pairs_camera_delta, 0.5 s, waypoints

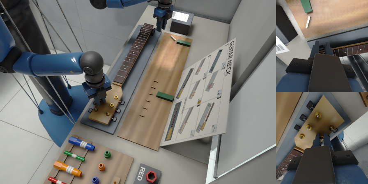R -157 34 805, -4 57 82, -84 42 -33, 15. L 124 -346 1045, -3 57 82, -72 55 -42, 23. Base. Camera 742, 3 -57 -82

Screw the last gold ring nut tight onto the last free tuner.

R: position x=+1 y=+1 z=+0 rotation rx=-2.4 ry=+39.0 rz=+55.2 grip=-15 | L: position x=+0 y=+0 z=+0 rotation rx=-0.1 ry=+0.1 rz=+0.2 | base forward=+0 left=+0 turn_left=+0.0
